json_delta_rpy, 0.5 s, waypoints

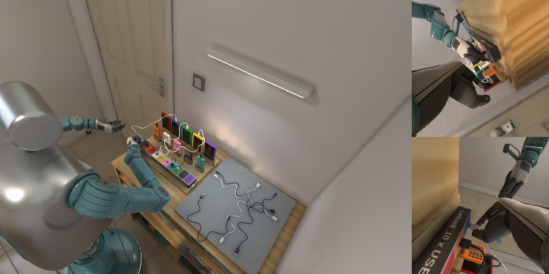R 549 41 878, 88 -4 -48, 12 98 13, 3, tips 14 34 124, 16 59 125, 6 45 63. L 553 192 934, 96 -19 -22, 19 98 0, 12, tips 15 -28 124, 15 -65 125, 6 -44 74. Base. Camera -96 -634 1843, 65 27 -71, 47 -88 9

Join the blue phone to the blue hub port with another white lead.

{"right": {"position": {"x": 0.3, "y": 0.7, "z": -4.7}, "rotation": {"roll": -0.2, "pitch": 0.3, "yaw": -0.1}, "grip": 0.00, "thumb": {"thumb_x": 5.9, "thumb_y": 23.1, "thumb_z": -9.1}, "index": {"index_x": 4.6, "index_y": -23.1, "index_z": -10.8}, "middle": {"middle_x": 0.0, "middle_y": 0.1, "middle_z": 0.0}}, "left": {"position": {"x": 0.3, "y": 0.2, "z": -0.2}, "thumb": {"thumb_x": 0.4, "thumb_y": 0.4, "thumb_z": 0.3}, "index": {"index_x": -0.6, "index_y": 0.0, "index_z": -0.1}, "middle": {"middle_x": -0.1, "middle_y": 0.0, "middle_z": -0.1}}, "base": {"forward": 0.0, "left": -0.3, "turn_left": 0.0}}
